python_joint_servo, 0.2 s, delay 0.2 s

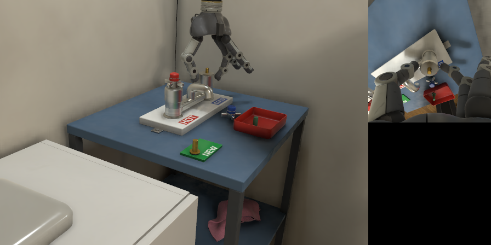R joints -11 49 -29 86 11 61 72, 676 -96 94, 0 0 -100, -43 -90 0, 53, tips 0 -39 176, 30 122 160, 0 37 178, -30 125 157. Torso joints 789. Base. Camera 51 741 369, 59 -71 -38, -75 -66 4
arm.servo_j([-0.193, 0.850, -0.514, 1.508, 0.196, 1.065, 1.250])
arm.gripper.move(0.053)
arm.move_thumb(0.000, -0.039, 0.176)
arm.move_index(0.030, 0.122, 0.160)
arm.move_middle(0.000, 0.037, 0.178)
arm.move_ring(-0.030, 0.125, 0.157)
torso.move(0.789)
base.move(0.000, 0.000, 0.000)

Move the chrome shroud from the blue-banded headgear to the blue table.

arm.servo_j([-0.190, 0.852, -0.511, 1.509, 0.197, 1.059, 1.243])
arm.gripper.move(0.045)
arm.move_thumb(0.000, -0.034, 0.176)
arm.move_index(0.030, 0.125, 0.156)
arm.move_middle(0.000, 0.033, 0.178)
arm.move_ring(-0.030, 0.124, 0.157)
